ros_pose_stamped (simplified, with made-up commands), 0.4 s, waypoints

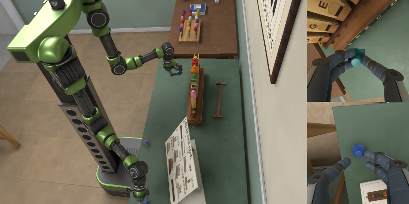R 363 -509 81, 0 0 -100, -4 100 0, 26, tips 0 -22 146, 12 20 147, -12 20 147. L 459 399 166, 42 27 -87, -62 -61 -49, 9, tips 0 13 144, 12 -13 145, -12 -13 146. Base. Camera 695 -962 1481, -21 62 -76, 98 16 -14
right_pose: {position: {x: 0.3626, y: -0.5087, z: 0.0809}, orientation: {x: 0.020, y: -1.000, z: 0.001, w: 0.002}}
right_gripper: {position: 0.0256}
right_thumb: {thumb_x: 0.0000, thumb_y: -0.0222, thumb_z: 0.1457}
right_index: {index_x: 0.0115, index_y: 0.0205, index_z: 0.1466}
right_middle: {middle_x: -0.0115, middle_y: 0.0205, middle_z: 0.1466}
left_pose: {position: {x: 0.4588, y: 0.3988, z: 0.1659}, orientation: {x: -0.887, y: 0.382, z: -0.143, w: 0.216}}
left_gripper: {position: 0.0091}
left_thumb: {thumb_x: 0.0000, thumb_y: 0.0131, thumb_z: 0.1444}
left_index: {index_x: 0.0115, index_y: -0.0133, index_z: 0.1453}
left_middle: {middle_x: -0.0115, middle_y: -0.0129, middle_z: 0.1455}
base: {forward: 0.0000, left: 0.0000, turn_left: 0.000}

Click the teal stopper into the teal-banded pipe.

right_pose: {position: {x: 0.3632, y: -0.5088, z: 0.0812}, orientation: {x: 0.021, y: -1.000, z: 0.001, w: 0.002}}
right_gripper: {position: 0.0257}
right_thumb: {thumb_x: 0.0000, thumb_y: -0.0225, thumb_z: 0.1457}
right_index: {index_x: 0.0115, index_y: 0.0202, index_z: 0.1468}
right_middle: {middle_x: -0.0115, middle_y: 0.0202, middle_z: 0.1467}
left_pose: {position: {x: 0.4830, y: 0.4209, z: 0.2151}, orientation: {x: -0.961, y: 0.124, z: -0.137, w: 0.207}}
left_gripper: {position: 0.0000}
left_thumb: {thumb_x: 0.0000, thumb_y: 0.0052, thumb_z: 0.1411}
left_index: {index_x: 0.0115, index_y: -0.0087, index_z: 0.1434}
left_middle: {middle_x: -0.0115, middle_y: -0.0074, middle_z: 0.1435}
base: {forward: -0.0001, left: -0.0001, turn_left: 0.000}
